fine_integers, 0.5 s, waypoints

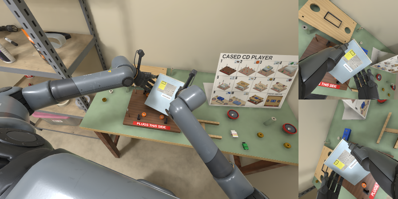R 557 89 998, 40 85 -36, 39 -50 -77, 30, tips 58 103 74, 34 144 95, 6 154 100, -22 145 96. L 556 121 1005, 4 -92 -38, -56 -34 76, 30, tips 58 -103 74, 34 -145 94, 6 -155 99, -22 -146 95. Base. Camera 121 25 1494, 56 20 -80, 34 -94 0
55683,8895,99799,-19903,-1621,-6827,2971,5775,10300,7409,3351,14414,9473,560,15427,9958,-2197,14501,9572,55633,12088,100547,19061,-5538,4241,3000,5777,-10330,7415,3358,-14464,9391,560,-15497,9879,-2204,-14563,9498,0,0,0

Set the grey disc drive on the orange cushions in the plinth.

55112,10808,101072,-19115,-2445,-6057,1471,5783,10298,7406,3139,13020,10783,560,13861,11452,-2097,13301,10772,54699,10770,101386,18520,-4859,4314,1329,5724,-10283,7441,3139,-13017,10867,560,-14070,11338,-2112,-13332,10727,11,0,10
